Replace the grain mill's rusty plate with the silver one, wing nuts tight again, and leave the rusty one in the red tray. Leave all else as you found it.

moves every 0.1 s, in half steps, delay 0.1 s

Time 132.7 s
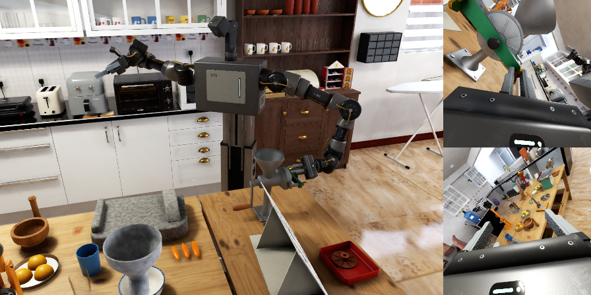C524 R354578651446521419429541558110e374577765 L580686599404500474481431570014e657622637

hold
hold
L500500500500500500526
hold
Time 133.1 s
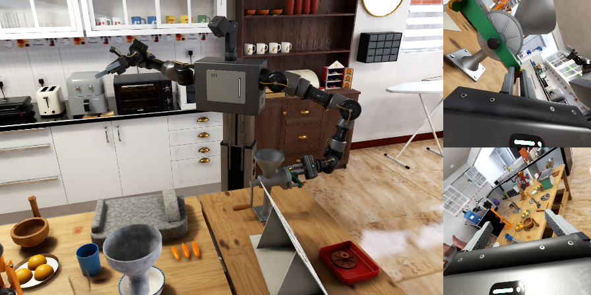C524 R354578651446521419429541558110e374577765 L580686599404500474481431570015e657622637

hold
hold
L501502501
L503514503
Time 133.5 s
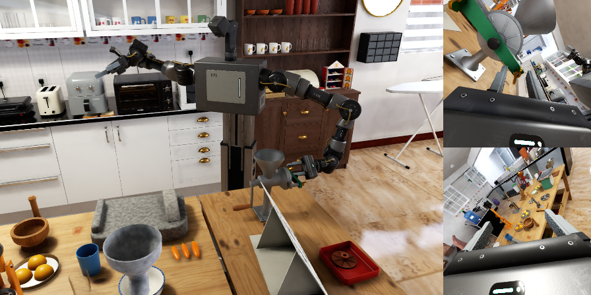C524 R354578651446521419429541558110e374577765 L580686599404500474481431570040e657622637

L503526506503500500500
L502532507504500501500
L500532503507500501500
L502534491509500502500
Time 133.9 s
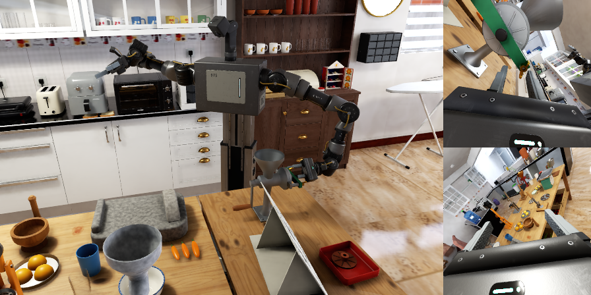C524 R354578651446521419429541558110e374577765 L581691600404500474482429568040e656626637

L505532480509500502500
L507522474507498501500
L510506468507498501500
L511484461507500501500
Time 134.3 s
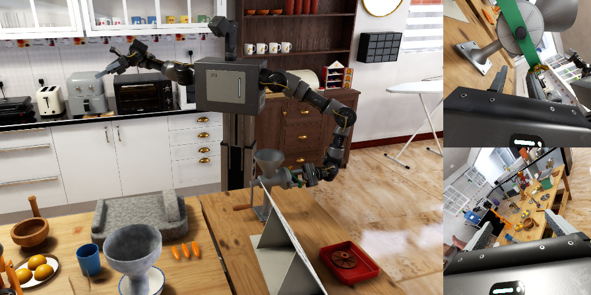C524 R354578651446521419429541558110e374577765 L582696597404500473482425564040e654632638

L511468458509500502500
L508464470509500502500
L502466489507500504500
L496468510507500504500
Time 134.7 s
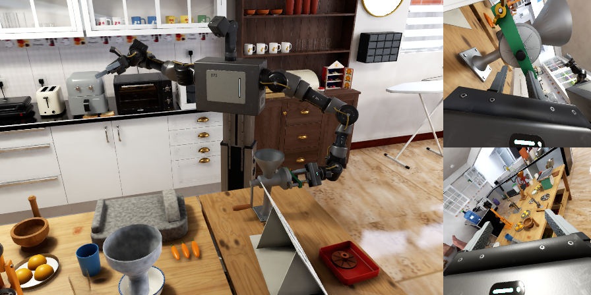C524 R354578651446521419429541558110e374577765 L583691590404500474484422560039e654629636

L494470524509500502500
L492480530507500501500
L490494534507500501500
L487516545507500504500
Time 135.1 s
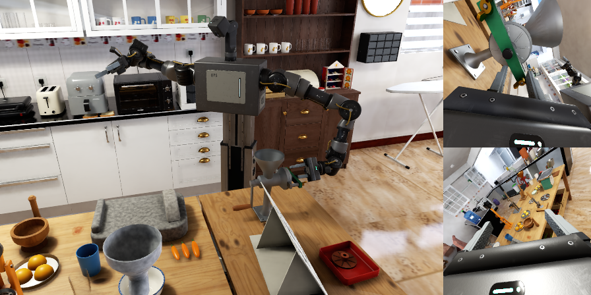C524 R354578651446521419429541558110e374577765 L582686594404500473484419556039e657623636

L487530547507500504500
L489536536509502502500
L497534516509502502500
L502534491509500502500
